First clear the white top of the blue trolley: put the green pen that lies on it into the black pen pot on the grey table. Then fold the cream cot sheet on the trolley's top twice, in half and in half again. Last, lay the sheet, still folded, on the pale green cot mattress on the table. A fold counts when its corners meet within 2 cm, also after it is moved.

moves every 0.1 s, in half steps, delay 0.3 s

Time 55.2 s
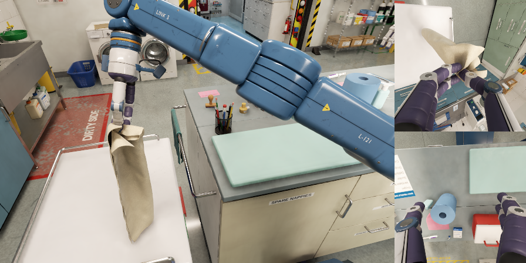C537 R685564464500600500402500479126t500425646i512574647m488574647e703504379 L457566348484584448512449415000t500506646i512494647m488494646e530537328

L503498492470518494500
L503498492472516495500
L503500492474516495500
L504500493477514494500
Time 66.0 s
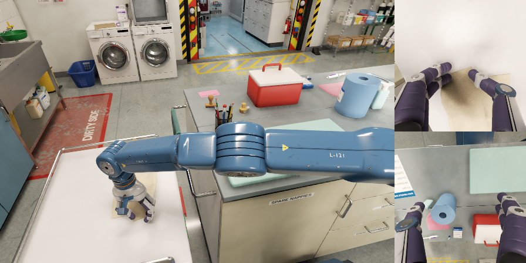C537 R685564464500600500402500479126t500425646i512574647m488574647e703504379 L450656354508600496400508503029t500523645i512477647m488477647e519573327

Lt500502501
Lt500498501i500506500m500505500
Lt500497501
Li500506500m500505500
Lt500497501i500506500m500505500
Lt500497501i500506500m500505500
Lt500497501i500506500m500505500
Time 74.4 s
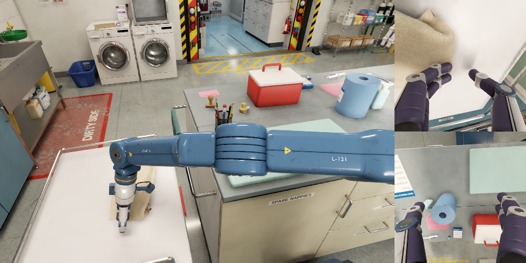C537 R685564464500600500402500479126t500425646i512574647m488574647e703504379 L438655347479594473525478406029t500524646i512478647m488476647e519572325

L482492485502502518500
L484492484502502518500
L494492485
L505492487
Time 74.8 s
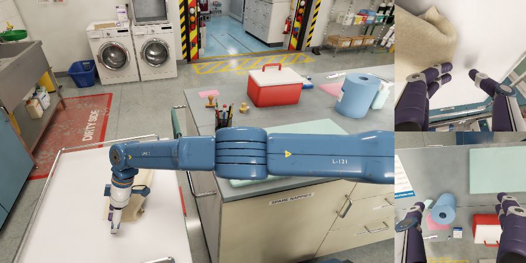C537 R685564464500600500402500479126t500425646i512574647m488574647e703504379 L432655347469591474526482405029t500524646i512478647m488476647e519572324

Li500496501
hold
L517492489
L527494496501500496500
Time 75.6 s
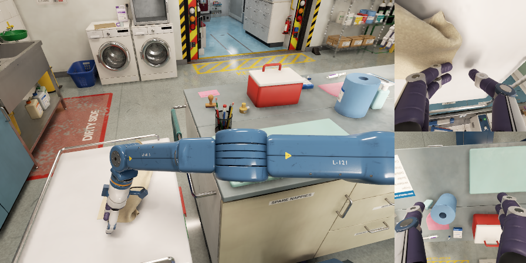C537 R685564464500600500402500479126t500425646i512574647m488574647e703504379 L431655348466591476526484405030t500524646i512478646m488476647e519572324

L556494490499496478500
L556494490498496480500
L553488488496498482500
L538466488493500483500
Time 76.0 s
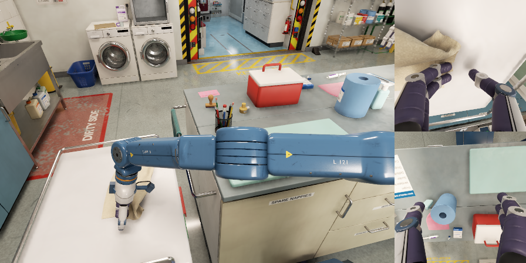C537 R685564464500600500402500479126t500425646i512574647m488574647e703504379 L439655350478594476525481405030t500524646i512477646m488476647e519572323

L525446489491508484500
L524446498491530484500i500501500
L531460502494550481500i500503500
L531468502494562479500i500503499
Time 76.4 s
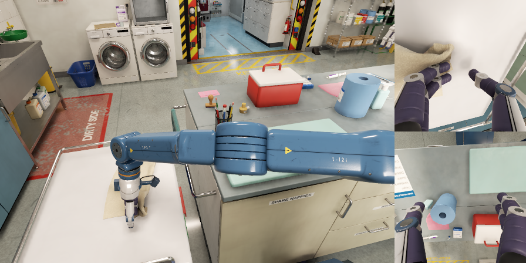C537 R685564464500600500402500479126t500425646i512574647m488574647e703505379 L445652350491596472523475406032t500524646i512474647m488476647e519570325

L530474500495568477500
L531476502495570477500
L530476504495572477500
L529476501496568480500
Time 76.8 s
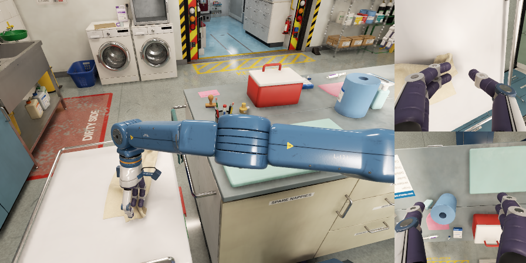C537 R685564464500600500402500479126t500425646i512574647m488574647e703504379 L448645354493595470482470406031t500524646i512476647m488476647e519567326

L530476500496564480500
L527480496498552482500
L522482493498538487500
L519488487498520493500
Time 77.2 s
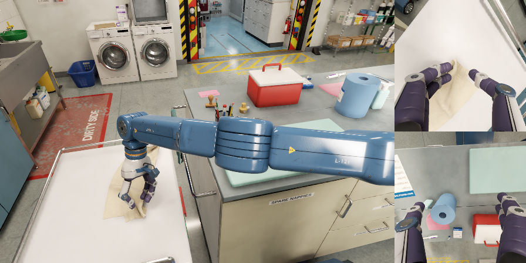C537 R685564464500600500402500479126t500425646i512574647m488574647e703504379 L452642358493595471434474430030t500524646i512477646m488476647e520566324

hold
L512492483500500500500
hold
hold
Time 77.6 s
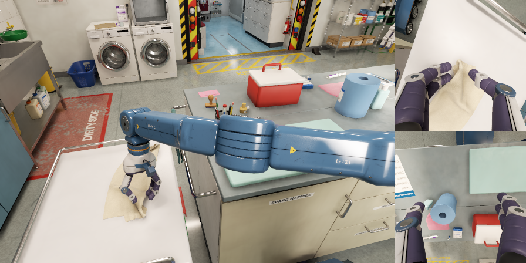C537 R685564464500600500402500479126t500425646i512574647m488574647e703504379 L454640360494595471417479448030t500524646i512477646m488476647e520565323

L508492482503484505500t500505500i500495500m500496499
L503494484504466512500
L499498485509448518500
L496500486510436520500
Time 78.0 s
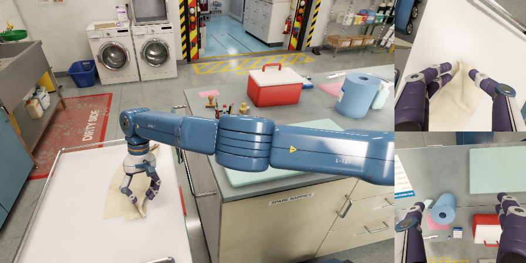C537 R685564464500600500402500479126t500425646i512574647m488574647e703504379 L454640360495595471418479447030t500524646i512477646m488476647e520565324

L494500485512430521500
L494498485514428522500
L494498487514430522500
L494500487514430520500
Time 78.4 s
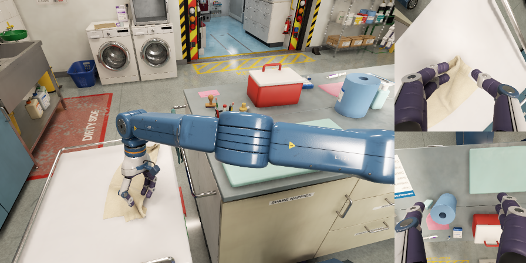C537 R685564464500600500402500479126t500425646i512574647m488574647e703504379 L450642360493596474455474414039t500529646i512472646m488473646e520565326

L494500487515428518500
L493500489515430518500
L491508489518440515500
L492518487523454512500
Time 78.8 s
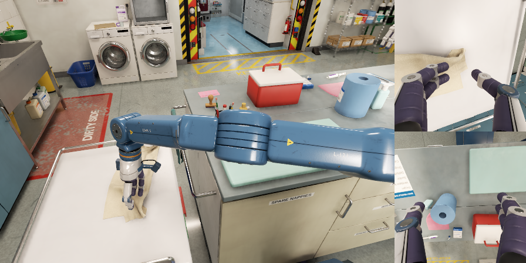C537 R685564464500600500402500479126t500425646i512574647m488574647e703504379 L446644360491598481509481402039t500529646i512472646m488473646e520566328

L494524485523474508500
L498526487519492506500
L505526487513500505500
L510520489508502503500
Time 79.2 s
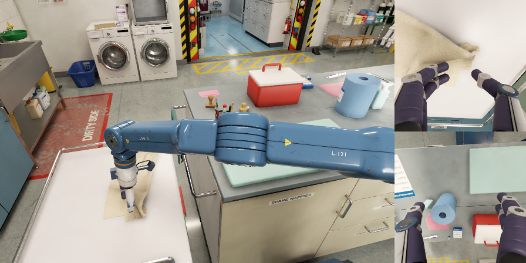C537 R685564464500600500402500479126t500425646i512574647m488574647e703504379 L442648360488599490541495409039t500529646i512472646m488473646e519568328

L514516490505500504500
L514514490
L515504488
L515498488
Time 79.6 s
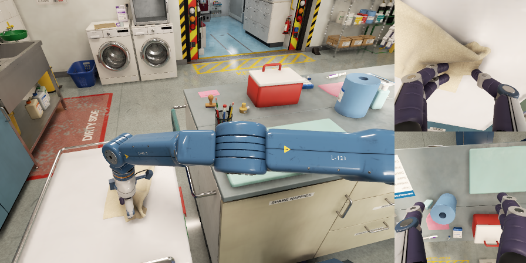C537 R685564464500600500402500479126t500425646i512574647m488574647e703504379 L440655360486599498542504410039t500529646i512472646m488473646e519571326

hold
hold
Lt500496500i500505500m500504500
hold
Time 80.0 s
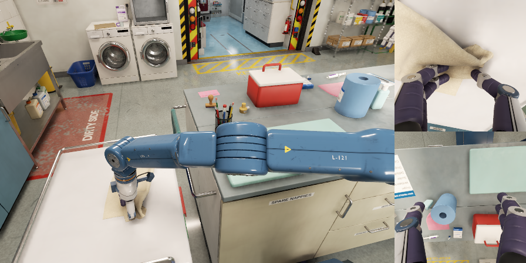C537 R685564464500600500402500479126t500425646i512574647m488574647e703504379 L440656360485599498543505410038t500528645i512472646m488473646e519572326

hold
Lt500496500i500504500m500504500
Li500504500m500504500
Lt500496501
Lt500497501i500504501m500504501
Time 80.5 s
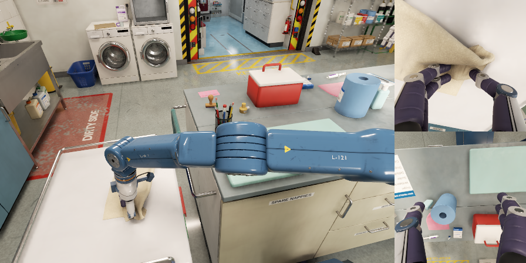C537 R685564464500600500402500479126t500425646i512574647m488574647e703504379 L440657360485599498543505410031t500525645i512476646m488476646e519572326

Lt500497501i500504501m500504501
Lt500496500i500504500m500504500
Lt500495500i500505500m500506500
Lt500495500i500505500m500506500
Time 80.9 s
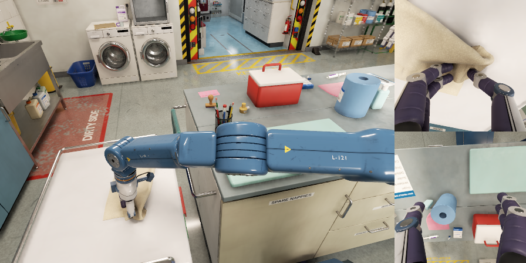C537 R685564464500600500402500479126t500425646i512574647m488574647e703504379 L440656360485599498543505410023t500520645i512480647m488481647e519572326

Lt500496500m500505500
Lt500496501i500504501m500506500
Lt500496501i500504501m500506500
Lt500496501m500506500
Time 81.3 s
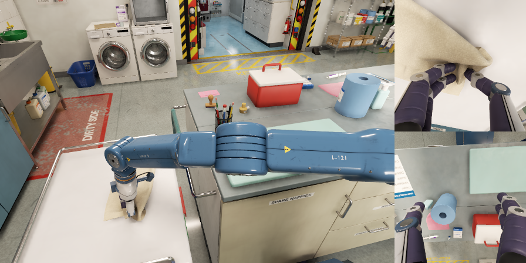C537 R685564464500600500402500479126t500425646i512574647m488574647e703504379 L440656360485599499543505410013t500515645i512485646m488486647e519572326

Lt500495500i500504501m500506500
Lt500494499i500504500m500506499
Lt500494499i500504500m500507499
Li500504500m500507499
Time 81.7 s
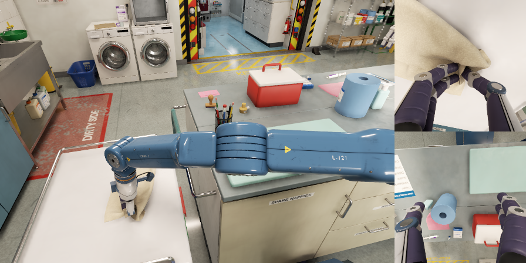C537 R685564464500600500402500479126t500425646i512574647m488574647e703504379 L440656360485599499543505410003t500510646i512489646m488492647e519572326

Lt500499500m500504499
Li500504500m500503498
Lt500494498i500502499m500507497
Lt500488495i500506497m500512495
Lt500483491i500510495m500516493
Lt500482491i500512495m500517492
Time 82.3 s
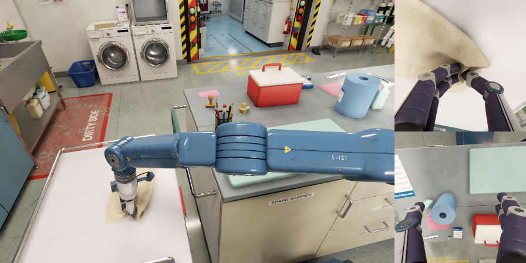C537 R685564464500600500402500479126t500425646i512574647m488574647e703504379 L440656360485599499543505410000t500508646i512493646m488494648e519572326

Li500511495
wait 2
L515478492490504503500
L516456495481506506500
L517440499483506507500
L519436500489506502500
L522436503494506500500
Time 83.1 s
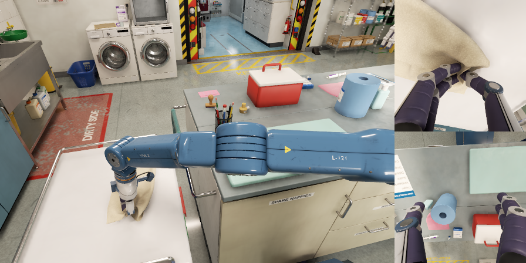C537 R685564464500600500402500479126t500425646i512574647m488574647e703505379 L440656360484599496542503409000t500507646i512493646m488494648e519571326

L524442510497508501500
L525446515500508500500
L523450512500506500500
L523452512498506499500
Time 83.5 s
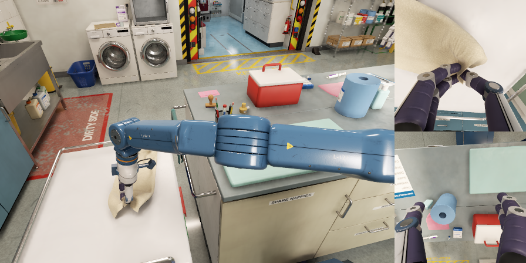C537 R685564464500600500402500479126t500425646i512574647m488574647e703504379 L441644363482598488537495407000t500507646i512494646m488494648e519567326

L521452512498506499500
L519468500
hold
hold
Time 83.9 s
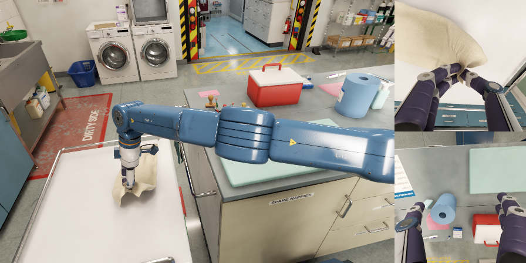C537 R685564464500600500402500479126t500425646i512574647m488574647e703504379 L443635370481597488532495405000t500507646i512494646m488494648e520562327

hold
hold
L513494486500500500500
hold
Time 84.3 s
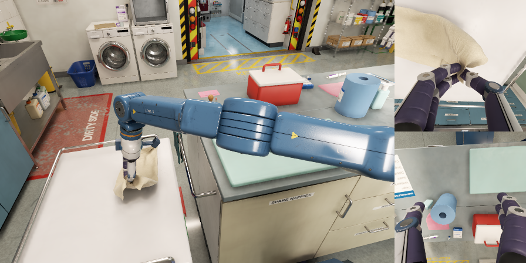C537 R685564464500600500402500479126t500425646i512574647m488574647e703504379 L444631372481597488531494405000t500507646i512494646m488494648e521560328

hold
hold
hold
hold
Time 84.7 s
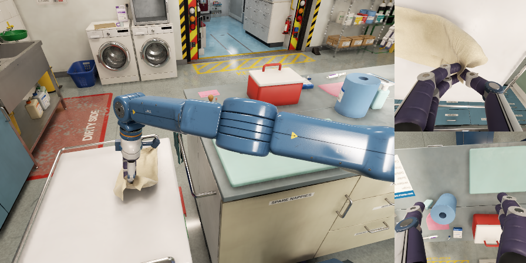C537 R685564464500600500402500479126t500425646i512574647m488574647e703504379 L444632372481597488530494405000t500507646i512494646m488494648e521560328

hold
hold
L517514474502500494500
L521536463502500488500
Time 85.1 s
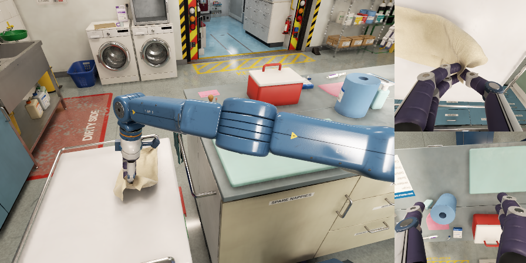C537 R685564464500600500402500479126t500425646i512574647m488574647e703504379 L444632372481597488530494405000t500507646i512494646m488494648e521560328

L522546455503498486500
L524546455505498487500
L525546458504500489500
L524546460503500492500
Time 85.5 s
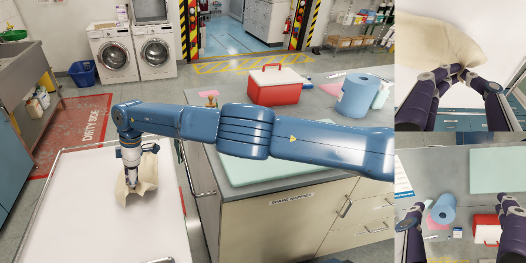C537 R685564464500600500402500479126t500425646i512574647m488574647e703504379 L445639368488599489530494405000t500507646i512494646m488494648e520563327

L523542463504500495500
L523538470506500496500
L519528475510500497500
L517518482511500498500
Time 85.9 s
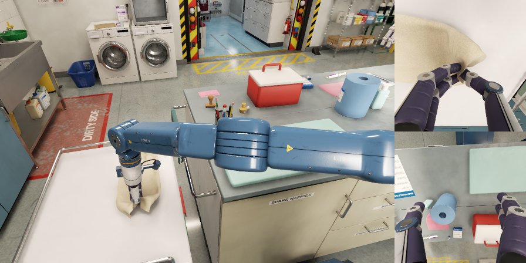C537 R685564464500600500402500479126t500425646i512574647m488574647e703504379 L448649363494599492530494405000t500507646i512494646m488494648e519568325

L515504486
L515494486
hold
hold
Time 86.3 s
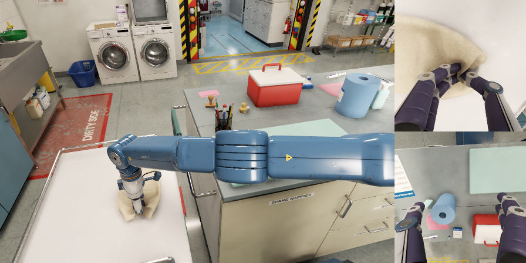C537 R685564464500600500402500479126t500425646i512574647m488574647e703504379 L448656361497600498530499404000t500507646i512494646m488495648e519572322

Lt500484492m500515493
Lt500492495i500503498m500506496
Lt500510499i500488501m500489499
Lt500521500i500479501m500479499
Lt500524501i500477501m500476500
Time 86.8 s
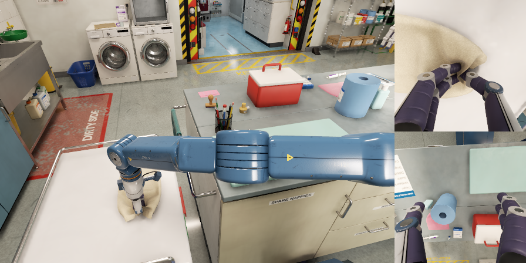C537 R685564464500600500402500479126t500425646i512574647m488574647e703504379 L448656361497600498530499404000t500507646i512493646m488494648e519572322

Li500478501m500476500
Lt500511500i500483501m500482500
Lt500504499i500488500m500487499
Lt500499500i500492500
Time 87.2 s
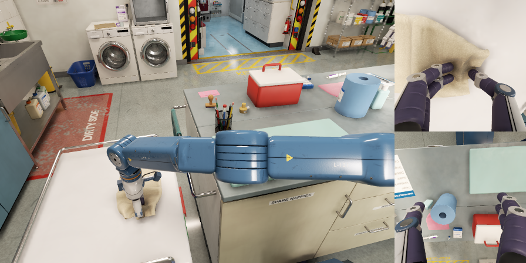C537 R685564464500600500402500479126t500425646i512574647m488574647e703504379 L448657361497600498530499404032t500526646i512477646m488477646e519572322

Lm500497500
Li500498501m500500501
Li500500501m500503501
Li500501501m500504501
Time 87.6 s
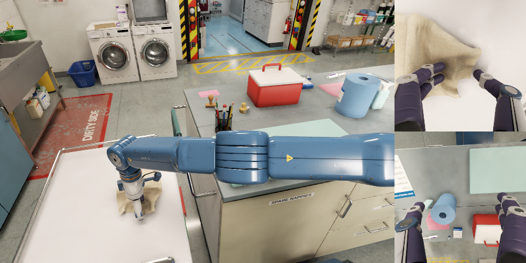C537 R685564464500600500402500479126t500425646i512574647m488574647e703504379 L448657361497600499530500404051t500532645i512465646m488463645e519572322

Li500502502m500505501
Li500503502m500506501
Li500504502m500506501
Li500504501m500505500
Li500505500m500504500
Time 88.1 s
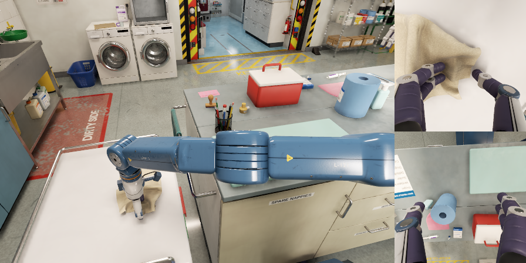C537 R685564464500600500402500479126t500425646i512574647m488574647e703504379 L448657361497600499530500404047t500530646i512465646m488465646e519572322

hold
Li500504500
Li500503500
L515490486496500501500i500503500
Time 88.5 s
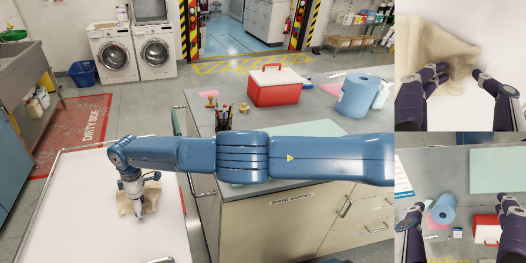C537 R685564464500600500402500479126t500425646i512574647m488574647e703504379 L448656361497600499530500404042t500530646i512470647m488472647e519572322

L515468486483506501500
L515448488474516502500
L518446491478538497500i500499500m500499500
L521456488486560491500
L522466484491572489500i500498500
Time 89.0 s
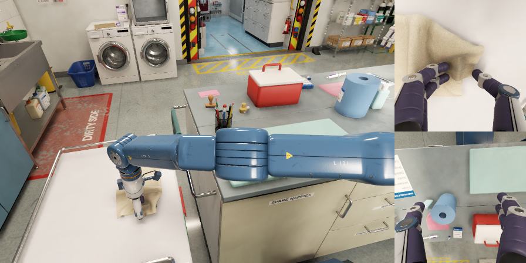C537 R685564464500600500402500479126t500425646i512574647m488574647e703505379 L448655361497600494528495404040t500530646i512473647m488473647e519571324

L521472482494572485500m500499500
L520476479492572485500
L518476483492572485500
L520476484495574484500
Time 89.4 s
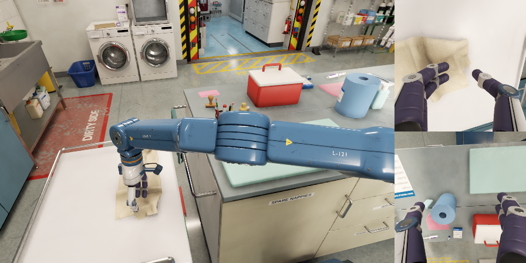C537 R685564465500600500402500479126t500425646i512574647m488574647e703504379 L450647361497599483488483402041t500530646i512472647m488472647e519567327

L522474484495574484500
L524476481497572484500
L520476479499568485500
L518480479500554487500
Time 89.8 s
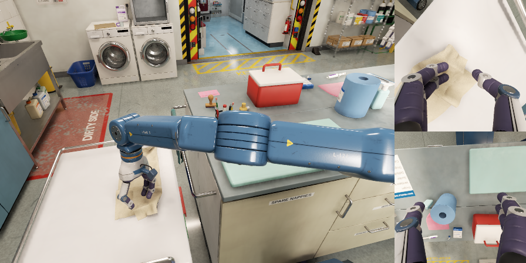C537 R685564464500600500402500479126t500425646i512574647m488574647e703504379 L451644360499598480437484424042t500530646i512471647m488471647e520566327

L518484483499538491500
L516488484499520496500
hold
L514492484
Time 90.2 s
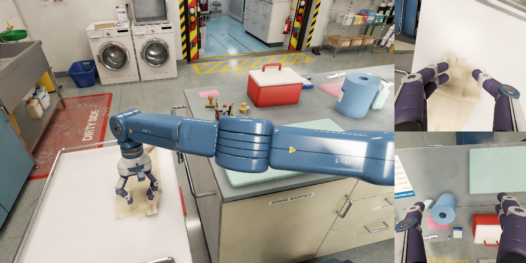C537 R685564464500600500402500479126t500425646i512574647m488574647e703504379 L453640359500598479406493466042t500530646i512471647m488471647e520566323

hold
hold
L511494485501480504500
L509496486501460511500
